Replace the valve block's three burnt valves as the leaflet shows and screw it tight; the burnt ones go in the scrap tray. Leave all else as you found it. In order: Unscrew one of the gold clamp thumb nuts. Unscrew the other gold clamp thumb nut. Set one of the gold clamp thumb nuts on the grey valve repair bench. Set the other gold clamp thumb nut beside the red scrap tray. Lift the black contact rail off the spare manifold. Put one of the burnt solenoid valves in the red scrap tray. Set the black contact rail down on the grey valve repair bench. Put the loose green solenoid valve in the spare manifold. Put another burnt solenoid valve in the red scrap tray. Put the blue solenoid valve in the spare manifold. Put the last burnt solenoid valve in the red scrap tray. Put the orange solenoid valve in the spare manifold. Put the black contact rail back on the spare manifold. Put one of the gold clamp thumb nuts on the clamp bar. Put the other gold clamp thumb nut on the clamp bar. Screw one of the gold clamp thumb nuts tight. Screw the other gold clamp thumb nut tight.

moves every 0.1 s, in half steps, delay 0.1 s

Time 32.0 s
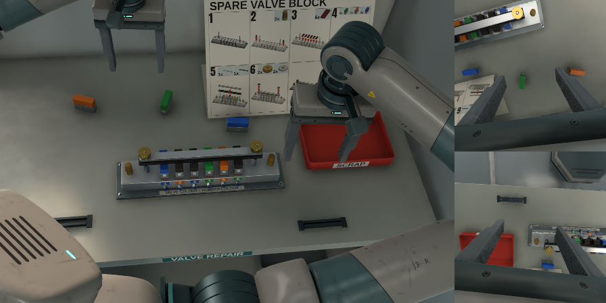C556 R551694377500600499400500504088e612652323 L463699432500600500400500504087e395643383

R475490529500638500460 L502498462500636500468e487514503
R473490530500646500489 L502498459500644500500e487514503
R475490532500650500500 L502498459500648500500e490514503
R475490532500654500500e478454524 L503498458500650500500e490516503
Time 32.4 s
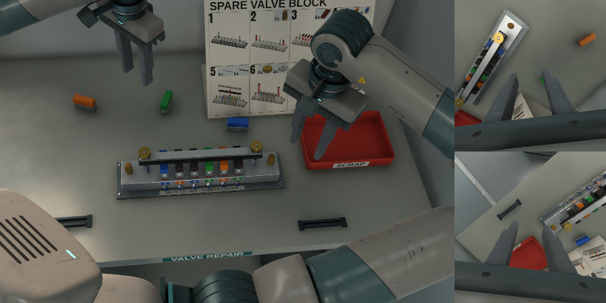C556 R548693382500600499430501571043e609648327 L464700426500600500429500571044e392645384

R475488532502656499500e477452522 L503498458499652498500e491518505
R475488532502656499500e474450522 L503498458499654498500e491516505
R475488532502656499500e474452522 L502498459500654500500
R473490533503658500500e473452520 L502498459500654500500
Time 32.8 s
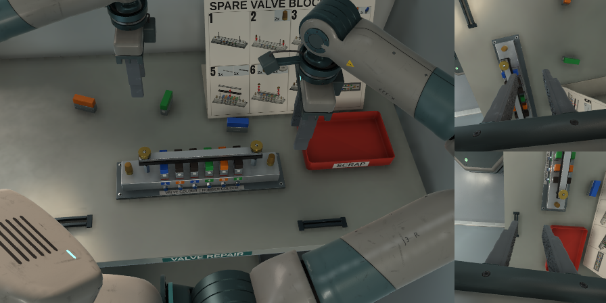C556 R544692387500600499509501600043e606640331 L465700420500600500506500600044e389647384

R473490533503658500500e470450520 L503500458500654500500
R473492533501658502500e470450520 L503504458500654500500e494502500
R473504533500656500500e468454522 L502520456500654500500e491506502
R475518532500656500500e468458524 L502538456500654500500e490520503
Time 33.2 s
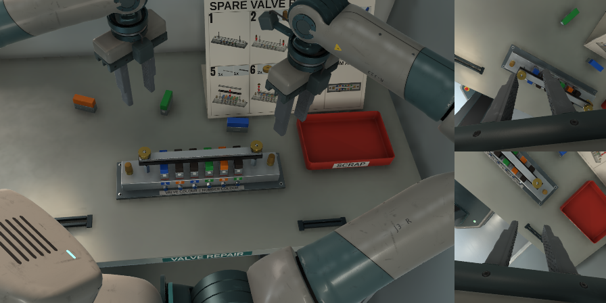C556 R540691393500600499582500557043e601632334 L466700414500600500580500560044e388649385

R475542532502654499500e470466526 L502560456500654500500e491548511
R476566534502654499500e471474530 L503576461500650500500e492564512
R476584534502652499500e470482536 L503586461500648500500e492570515
R476596531501650502500e468486543 L503590461500646500500e493572511
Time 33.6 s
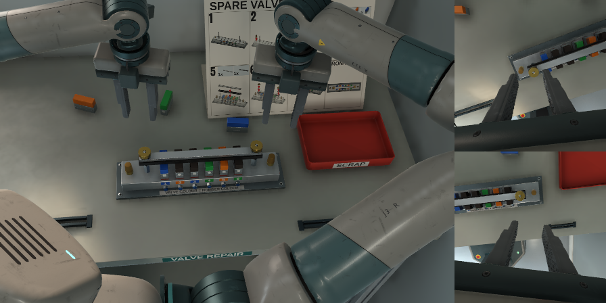C556 R536698399500600499597499474043e596626338 L467710407500600500598500480044e386654386

R476598531503648500500 L503590463500632500500e491570508
R478598529503646500500e467500554 L503586469499610498500e495564507
R476598528502642499500e478528561 L501580476499578498500
R476600528500638500500e498570565 L498572486500546500500
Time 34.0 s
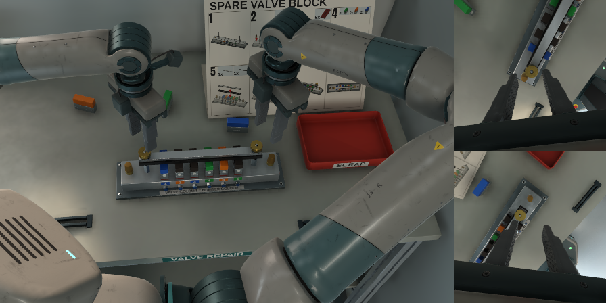C556 R532714404500600500547499412043e590624344 L467724402500600500561500421044e384665387

R481596524501616502500e509596560 L499558493
R487586516501580502500e518596545 L500542497
R492568506503544500500e515576530 L500526497
R497546500e510554518
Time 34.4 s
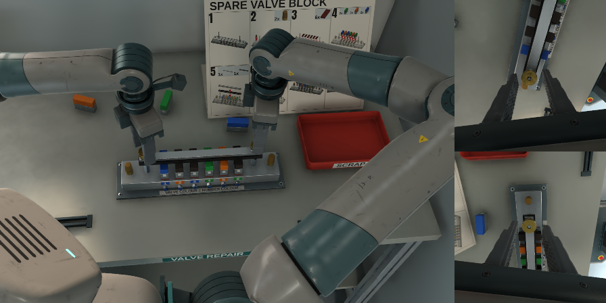C556 R530730408500600499488499401043e591635354 L467734401500600500549500413044e384672387

R497528497e506536510
Re505524506
hold
hold
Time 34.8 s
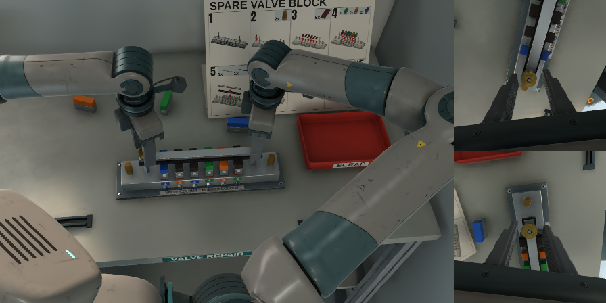C556 R530735408500600500484500401043e592642356 L467735401500600500549500413044e384673387

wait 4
R496496495 L496496495
hold
hold
R497496497
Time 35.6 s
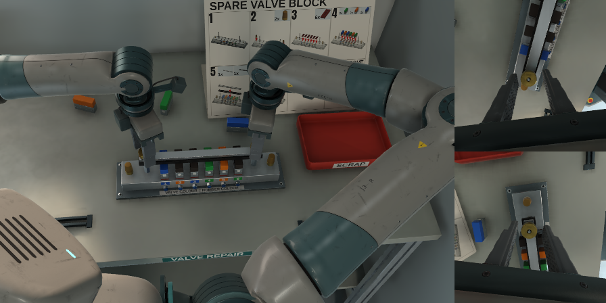C556 R529735408500600500484500401043e592643356 L467735401500600500549500413044e383673387

hold
hold
R497498500500452500473e512546505 L500498500500452500473
R498498501500406500500e521582506 L500498503500404500500
R501498502500366500500e522590505 L500498503500366500500
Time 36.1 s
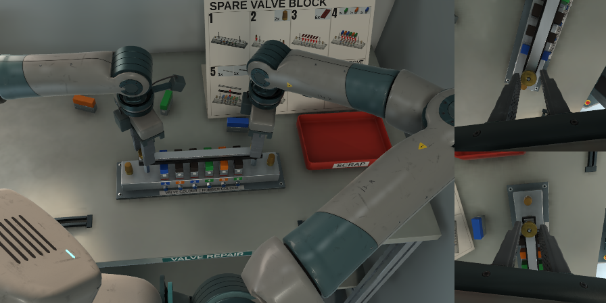C556 R529735408500600500495500400026e593644356 L467735402500600501559501419027e383673387

R500500497500352500500 L502498499499352498500
R500500497500348500500 L500498500499348498500
R499500498500346500500 L500498500500346500500
R499500498500346500500 L500498500500346500500
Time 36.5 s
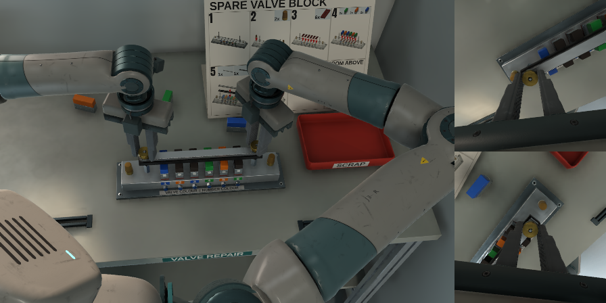C556 R529735408500600500568500427026e596655356 L467735401500600500599500486027e384673387

R499500498500346500500e500508503 L500498500500346500500e500498503
R499500498500346500500 L500498500500346500500
R499500498500346500500 L499500498500346500500
R499500498500346500500e500506503 L499500498500346500500
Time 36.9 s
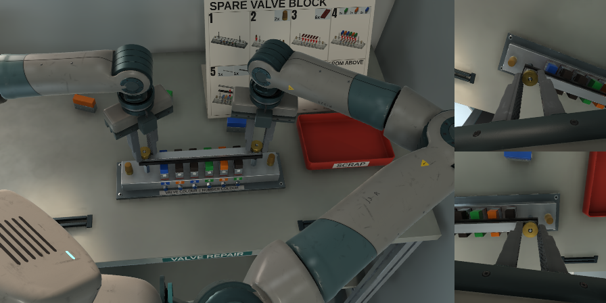C556 R529734408500600500600500504026e596657356 L467735401500600500575500566027e384673387

R499500498500346500500 L499500498500346500500
R499500498500346500500 L499500498500346500500e503496500
R499500498500346500500 L497500497500346500500
R499500498500346500500 L497500497500346500500
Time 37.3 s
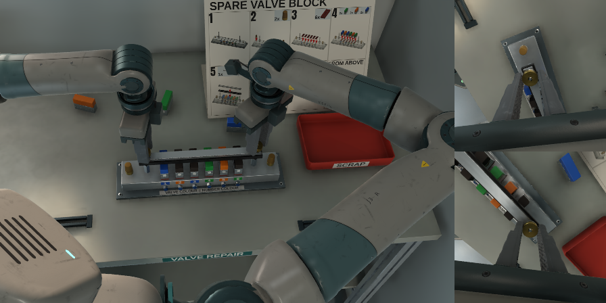C556 R530734408500600500563500578026e596658356 L467735402500600500500500600027e384672387

R499502498500346500500e500508503 L497500497500346500500
R499502498500346500500 L497500497500346500500e506498500
R499502498500346500500 L497500497500346500500
R497502497500346500500e498502501 L499500496498346501500
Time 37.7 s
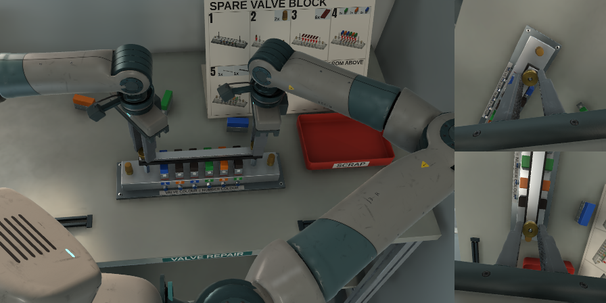C556 R530734408500600500482500598026e596659357 L467735402500600500424500565027e383672387

R497502497501346502500 L499500496498346501500e506496500
R497502497501346502500 L499500496500346500500
R497502497501346502500 L499502496500346500500
R497502497500346500500 L499502496500346500500e506498500
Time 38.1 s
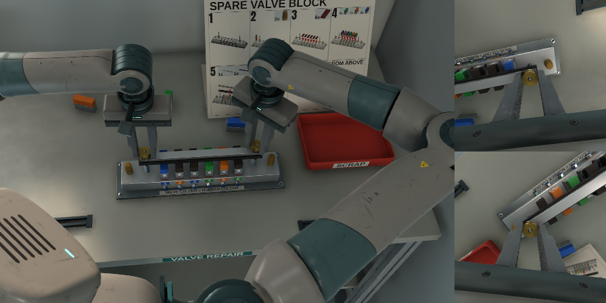C556 R529734408500600500414500551026e596659357 L467735402500600500401500485027e383671387

R497502497500346500500 L499502496500346500500
R499502496500350500500 L500502494499350498500
R499502496500384500500 L502502496499386498500
L502502496499432498500
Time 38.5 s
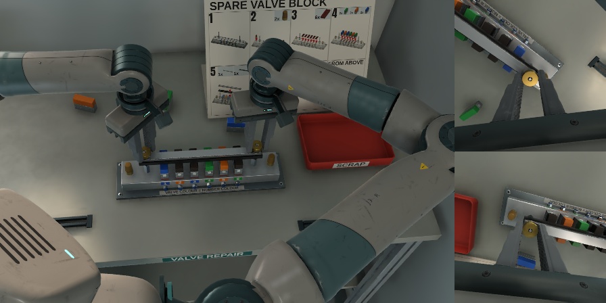C556 R529734408500600500405500469026e597661357 L467735402500600500446500416027e383670387

hold
R499502496500492500500
hold
hold
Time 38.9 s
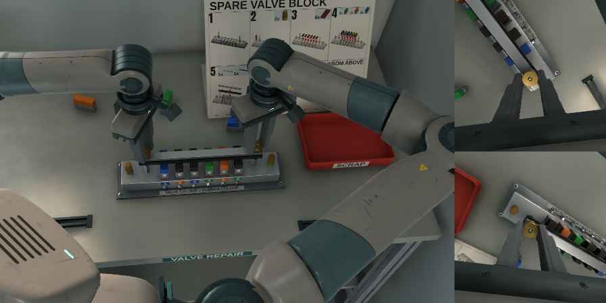C556 R529734408500600500413500451026e597661357 L467735402500600500464500407027e383670387

R499498498 L499498498500500500500
hold
hold
hold
R499498498500500500500 L499498498500500500500
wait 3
R500500497500542500510 L500500497499544498510
R500502497500584500500 L502502496499584498509
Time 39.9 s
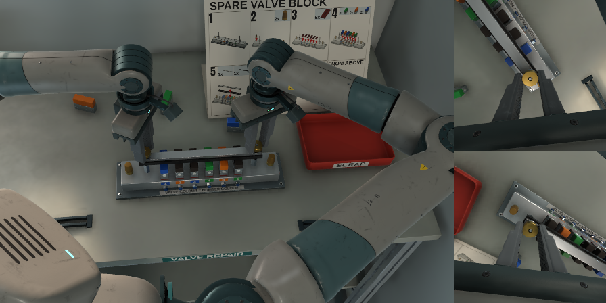C556 R529734408500600500413500451029e597661357 L467735402500600500464500407028e383670387

R500502494500622500500 L502502496500622500500
R499500496500638500500e498496501 L500500497500640500500
R499498496500648500500 L500498497500648500500
R497498497500652500500 L499498498500652500500e506500500
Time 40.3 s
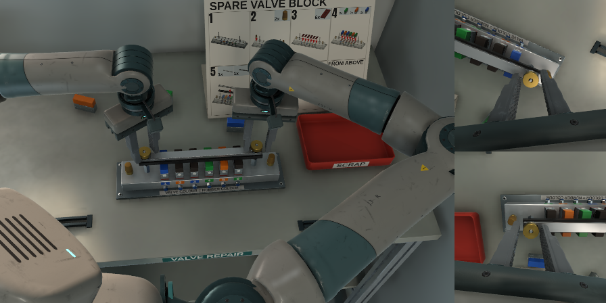C556 R530735408500600500401500513036e597662357 L467735402500600500415500448036e384672387

R497498497500654500500 L497498497500652500500
R499498498500654500500e497494503 L497498497502654499500
R499498498500654500500 L497498497502654499500
R499498498500652500500 L499498498502654499500
